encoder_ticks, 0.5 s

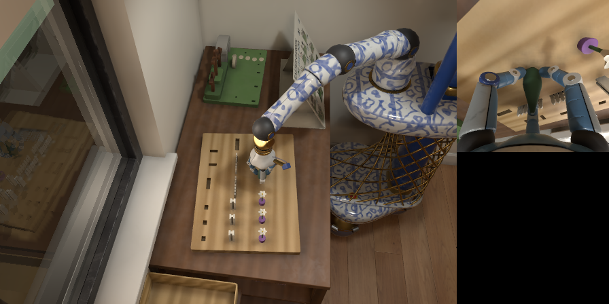R joints -41 68 6 48 -6 64 10, 519 434 57, 0 0 -100, 82 58 0, 27, tips 0 -22 146, 18 10 147, -19 11 146. Torso joints 548. Base. Camera 482 1279 1299, 11 -60 -79, -99 -13 -4
1581,2824,2114,2598,1982,2773,2167,27,0,-22,146,18,10,147,-19,11,146,548,0,0,2048

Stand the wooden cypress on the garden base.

1637,2748,2112,2710,1982,2741,2132,12,0,-17,144,11,6,144,-11,6,143,548,0,0,2048
